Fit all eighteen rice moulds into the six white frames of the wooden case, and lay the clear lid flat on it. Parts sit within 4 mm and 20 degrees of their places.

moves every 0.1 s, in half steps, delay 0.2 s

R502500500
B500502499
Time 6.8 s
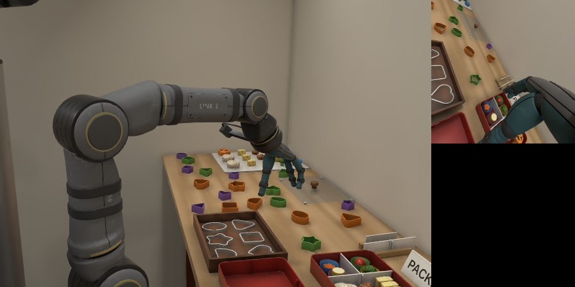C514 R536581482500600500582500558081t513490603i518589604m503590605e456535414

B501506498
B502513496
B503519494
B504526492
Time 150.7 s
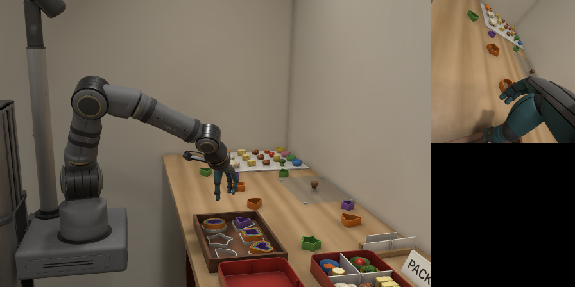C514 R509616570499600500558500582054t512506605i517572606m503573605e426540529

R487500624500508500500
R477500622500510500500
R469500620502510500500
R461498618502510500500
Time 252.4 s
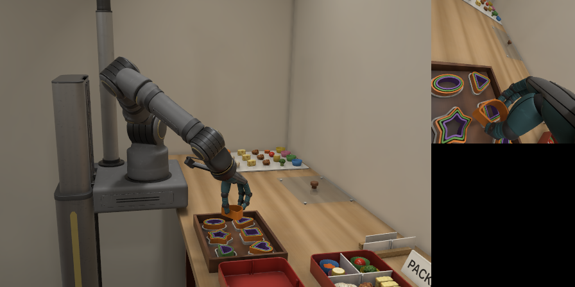C514 R514610524500600500578500563037t513513604i518563605m504563605e439530549

R487500448500544500500
R489504448500542500500
R489514448498542500500t502506499m499498500e488504498
R491530454498538500500
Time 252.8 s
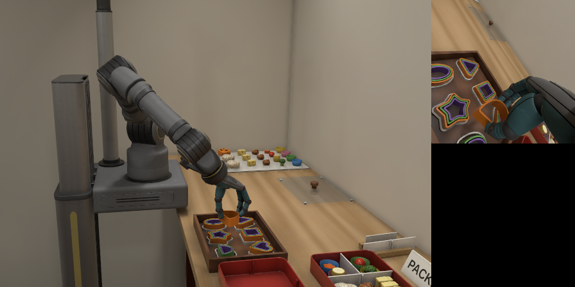C514 R511610516500600500591500542037t513513604i518563605m504563605e438529550

R492548464500530500500
R494552478500520500500
R498544490
R500528498t499506500
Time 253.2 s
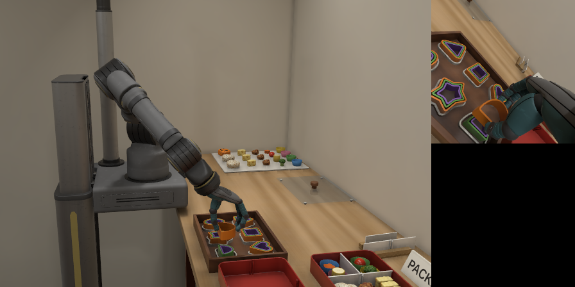C514 R509617507500600500598500520037t514513604i518563605m503563605e436531548

hold
hold
hold
hold
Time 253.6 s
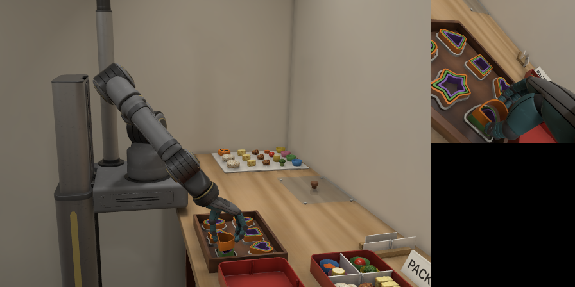C514 R509622507500600500598500518037t513513605i518563605m503563605e436534546

hold
R502502500500498500500
R504506500502494500500
R504510500502492500500
R504510500
R502510500
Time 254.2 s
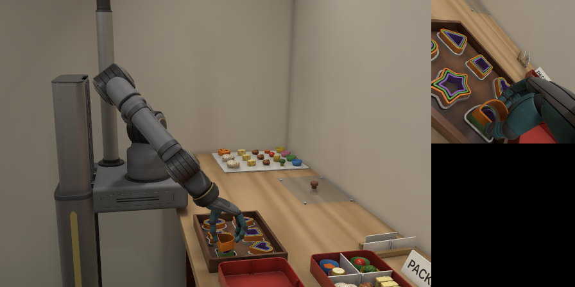C514 R509622507500600500598500519037t513513605i518563605m503563605e436534545

R502510500
R502512502
R502514502500502500500
R502514500
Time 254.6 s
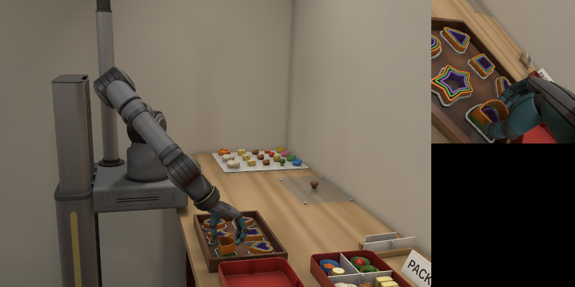C514 R509624506500600501598499521037t513513605i518563605m503563605e437536544

R502512500
R502512500500502500500t499507499m501498500
R502512500
R502512502
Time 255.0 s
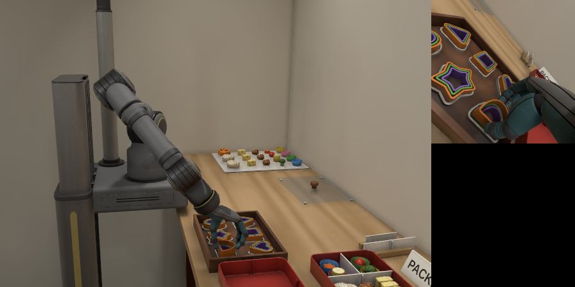C514 R509627506500600501598499521037t513513605i518563605m503563605e437537543

R502510502
R502508502
hold
hold
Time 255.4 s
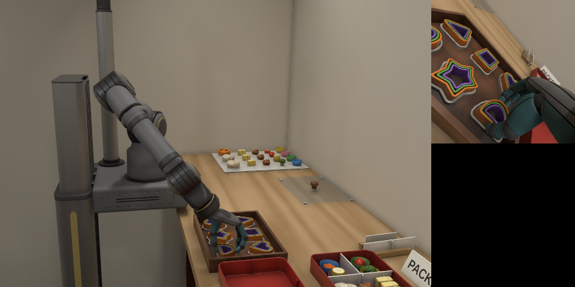C514 R509629506501600501598499520037t512514605i518563605m504563606e437539542

R500500500
hold
hold
hold
hold
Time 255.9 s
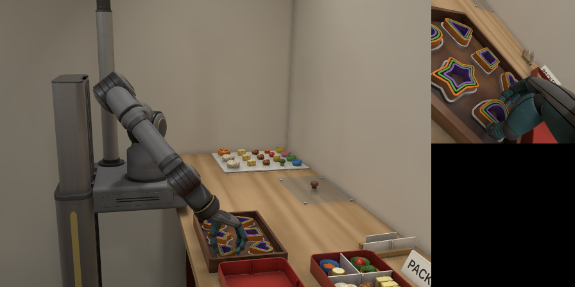C514 R509629506501600501598499520037t512514605i518563605m504563606e437539542

R502500502
Rt501506499m500497499
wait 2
Rt500503500i500498500m500499500
Rt499500500i500501500m500501500
Rt500499500
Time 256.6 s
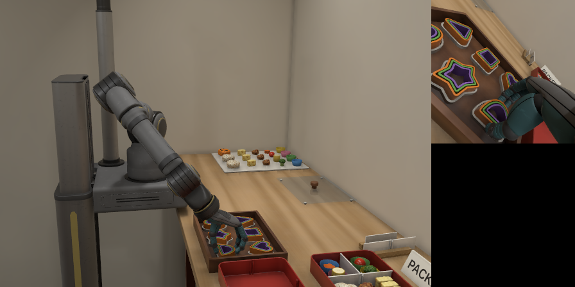C514 R509629507501600501598499520037t513513604i518563605m504563605e437539542

Rt500499500i500502500m500502500
Rt500498500i500502500m500503500
Rt500498500i500503500
Rt500499500m500503500
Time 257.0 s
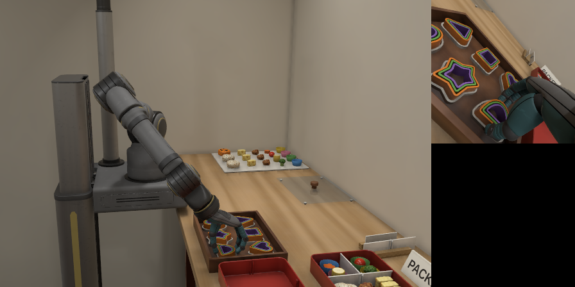C514 R509629507501600501598499520040t513512604i518565606m503565606e437539542

hold
R502494502t500501500m500501500
R502482502
R504464504
R506442508
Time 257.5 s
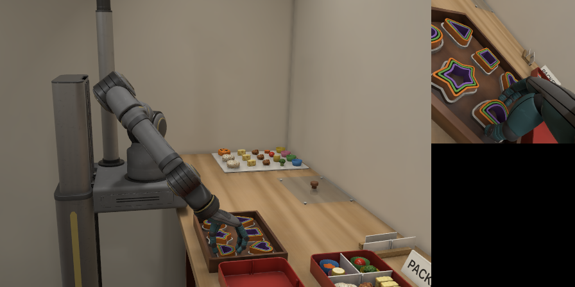C514 R509628507501600501598499520044t512511604i518567606m503568606e437538543

R516432526500496502500
R533430552500494502500
R551444579500490500500
R561466595500490500500
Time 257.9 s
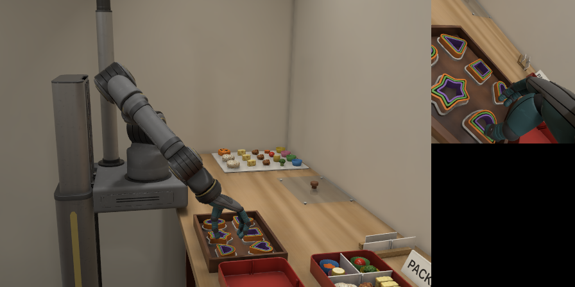C514 R511619509500600501598500521044t512511604i518567606m503568606e437533546

R565486603500488500500
R567496605500488500500
R567498605500488500500
R565500605502488500500
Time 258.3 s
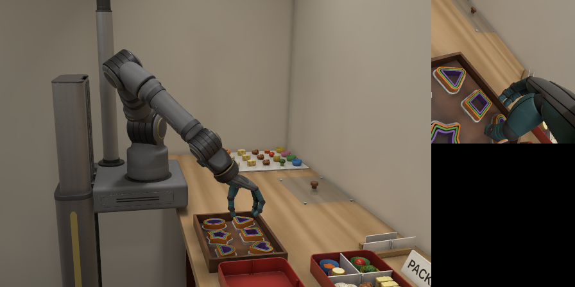C514 R522613526500600500596500527044t512511604i518567606m503568606e441525552

R565500605500488500500
R565500605500488500500
R567498605500488500500
R567500605500490498500i499500500
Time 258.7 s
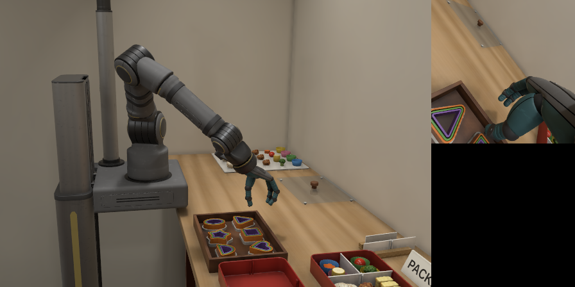C514 R534613546500600500594500535044t512511604i518567606m503568606e448522555

R565500605500490498500
R565500605500488500500
R565498605500488500500
R567500603500488500500
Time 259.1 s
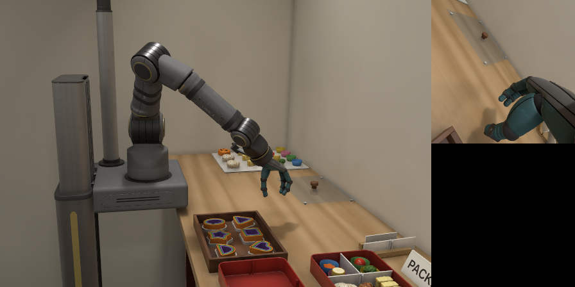C514 R546613565500600500591500541044t512511604i517567606m503568606e459521558

R565500603502488500500
R565500603500488500500
R565500605500488498500
R565498605500488498500
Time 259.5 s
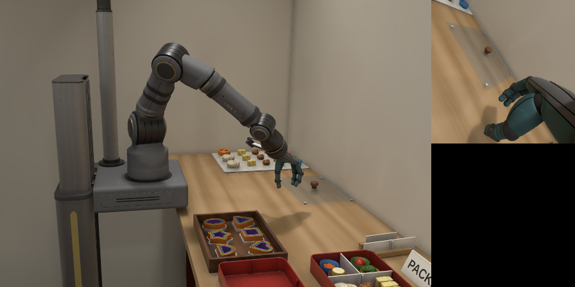C514 R560613586499600500587501549044t512511604i517567606m503568606e474521565

R565498605500488498500
R565500605500488500500
R565500605500488500500
R565500605500488500500
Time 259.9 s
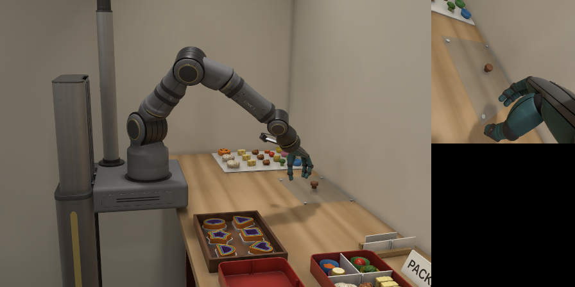C514 R570613603500600500584500555044t512511604i517567606m503568606e484524571

R565502605500488498500
R565510605500490498500
R557522593500490498500
R545534573500492498500
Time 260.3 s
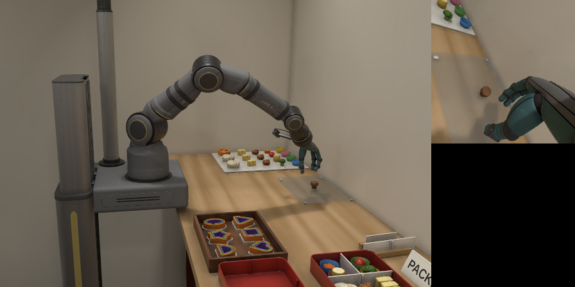C514 R583613622499600500579501561044t512511604i517567606m503568606e496530582

R529540546
R516536522
R506524508
R502512500500500500500
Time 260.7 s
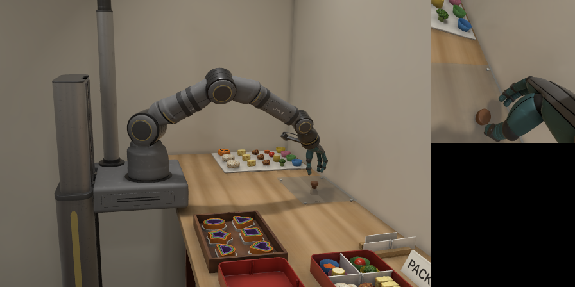C514 R590619635500600500576500565044t512511604i517567606m503568606e505539591

hold
hold
hold
hold
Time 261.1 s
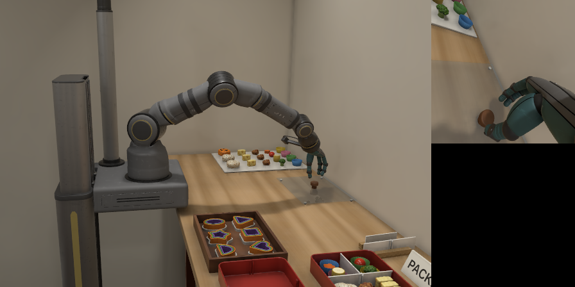C514 R591622636500600500576500565044t512511604i517567606m503568606e506542592

hold
R498498498
R498496498
hold
R500498498
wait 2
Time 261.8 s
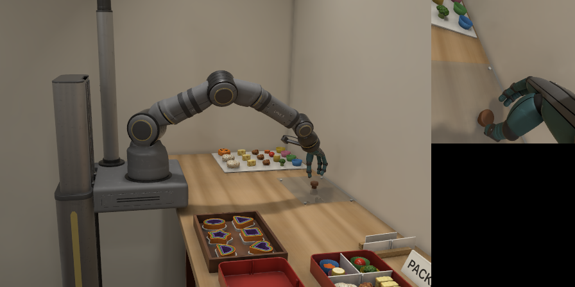C514 R591621635500600500576500565044t512511604i517567606m503568606e506541591

R500510498
R500520500
R500530500
R500534500
R500532498
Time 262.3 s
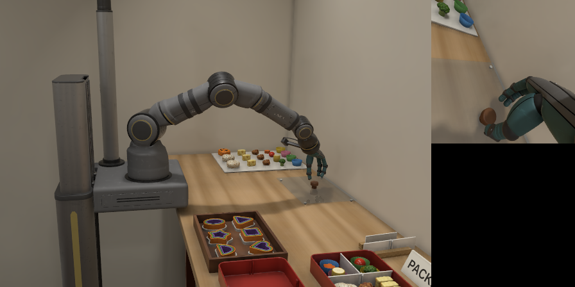C514 R591624635500600500576500565044t512511604i517567606m503568606e507543591

R500524498
R500512500
R500504500
hold
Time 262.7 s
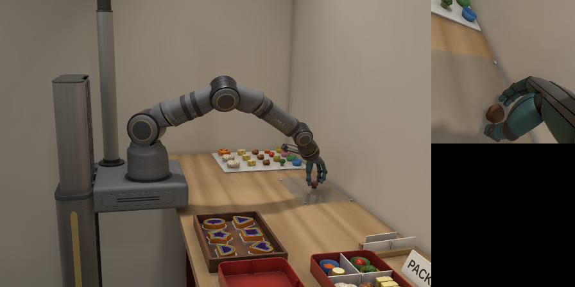C514 R591629635500600500576500565044t512511604i517567606m503568606e508545591

hold
Rt500505500i500495500m500494500
hold
Rt500505500i500495500m500494500
Rt500504500i500494500m500494500
Rt500504500i500494500m500494500
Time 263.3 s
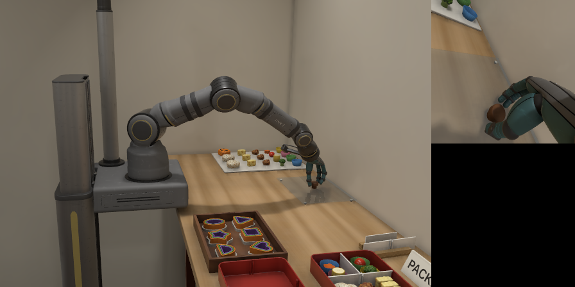C514 R591629635500600500576500565035t513515605i517563606m503563606e508546591

Rt500504500i500494500m500494500
Rt500504500i500494500m500494500
Rt500505500i500494500m500494500
Rt500502499i500497499m500499499
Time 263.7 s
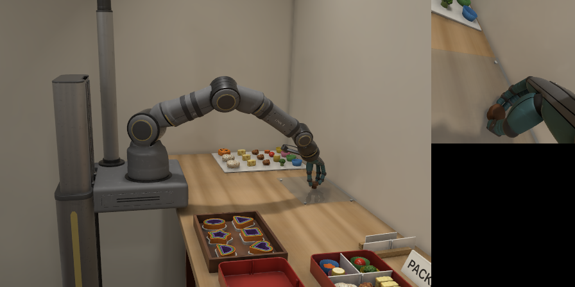C514 R591629635500600500576500565025t513519605i517557606m503557606e508546591

Rt501507498i500496498m500498498
Rt501512497i500493498m500497498
Rt501514497i500492498
R496492498m500496499
R490480498i500491497
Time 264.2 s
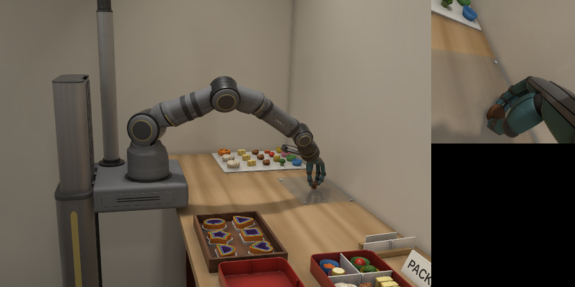C514 R591630635500600500576500565021t513521604i518555605m503554605e508546591

R484460496
R480438496
R476420484
R470412468
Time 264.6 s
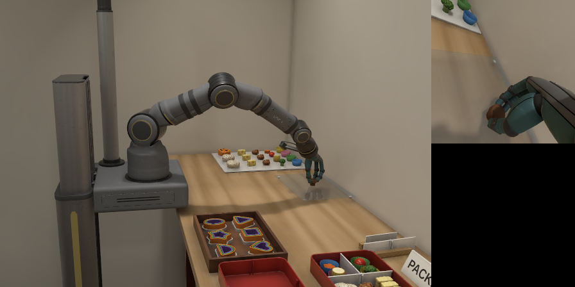C514 R588624635500600500576500565020t513521604i518554605m503554605e506541590

R461422446
R451446425
R443470411
R439486405
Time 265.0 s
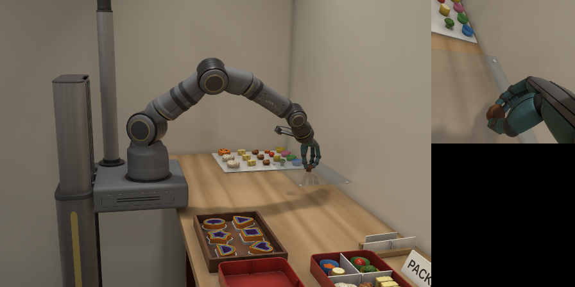C514 R582610627500600500576500565020t513521604i519554605m503554605e496529584

R437494403
R435498403
R437500403
R437500403
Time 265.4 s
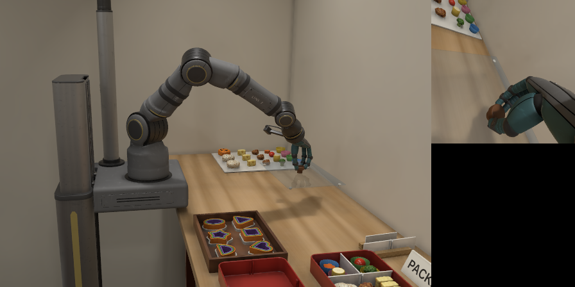C514 R570608609500600500576500565020t513521604i519554605m503554605e485523574

R437500405
R437498405
R437498405
R437498403
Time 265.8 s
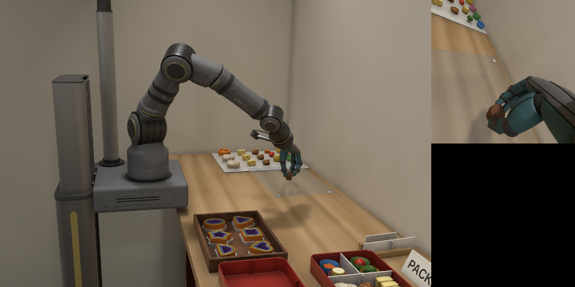C514 R559608594500600500576500565020t513521604i519554605m503554605e476521567

R437500403e436502463
R437500405e438506467
R437500405e440506473
R439498405e444504481
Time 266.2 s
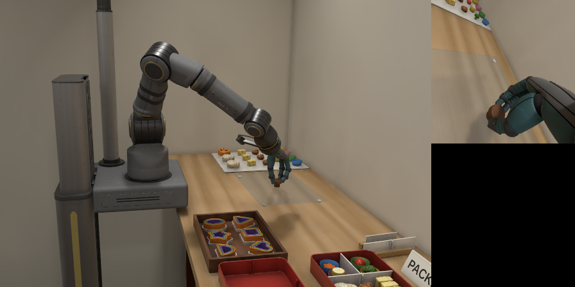C514 R547608576500600500576500565020t513521604i519554605m503554605e464520561

R439498405e448506485
R439498405e452508485
R437500405e456510485
R437500405e460510486
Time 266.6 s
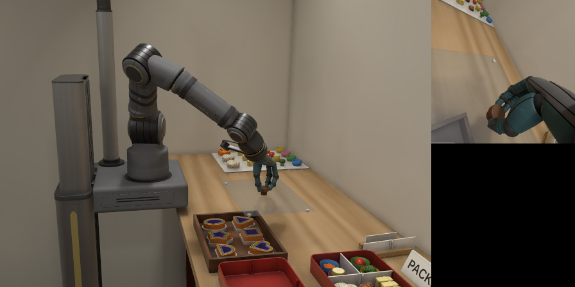C514 R536608559500600500576500565020t513521604i519554605m503554605e453522556

R439502405t502513497i498491498
R439508405
R445518415
R455532431
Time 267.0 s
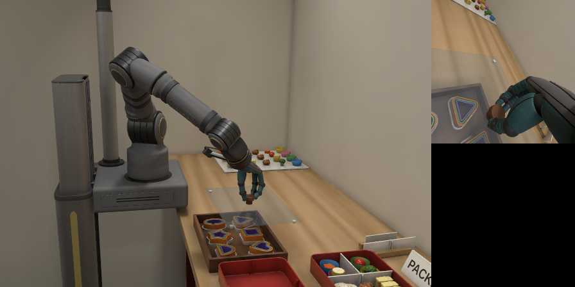C514 R522609539500600500576500565021t513521604i517555606m503554605e444525552

R471538454
R486534476
R496526492
R500516500
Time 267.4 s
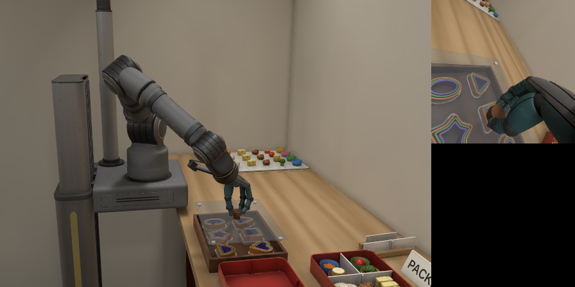C514 R515615529500600500576500565021t513521604i517555606m503554605e441530548

R502508502
hold
hold
hold
